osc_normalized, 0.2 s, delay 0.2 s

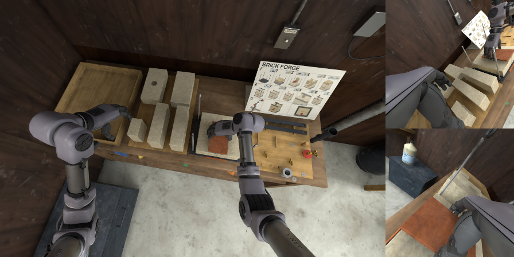R 490 -139 112, 1 0 -100, 17 99 0, 91, tips 15 -5 124, 25 101 125, 5 101 125, -16 101 122, -38 95 107. L 449 269 361, 0 0 -100, -87 50 0, 76, tips 15 -1 124, 25 -92 126, 5 -92 125, -15 -93 122, -38 -92 108. Base. Head 0 68. Camera 216 0 934, 37 0 -93, 0 -100 0

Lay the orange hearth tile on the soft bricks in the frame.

[0.005, -0.012, -0.026, 0.000, 0.000, 0.000, -0.59, 0.000, 0.000, 0.000, 0.000, 0.000, 0.000, 0.000, 0.000, 0.000, 0.000, 0.000, 0.000, 0.000, 0.000, 0.000, 0.000, 0.000, 0.000, 0.000, 0.000, 0.000, -0.60, 0.000, 0.000, 0.000, 0.000, 0.000, 0.000, 0.000, 0.000, 0.000, 0.000, 0.000, 0.000, 0.000, 0.000, 0.000, 0.000, 0.000, 0.000, 0.000, 0.000]
